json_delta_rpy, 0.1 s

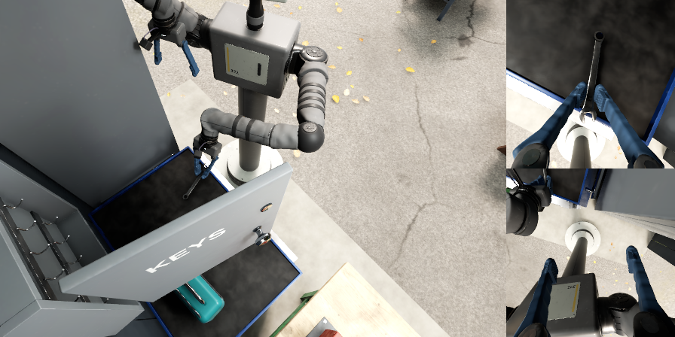R 315 -172 346, 0 0 -100, 0 -100 0, 124. L 526 -27 26, 46 -7 -88, -15 -99 0, 14. Camera 932 301 1093, -42 -12 -90, -35 94 4

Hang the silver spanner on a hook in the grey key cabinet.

{"left": {"position": {"x": 8.1, "y": 11.4, "z": 13.8}, "rotation": {"roll": -0.9, "pitch": -3.0, "yaw": -3.8}, "grip": 0.00}}
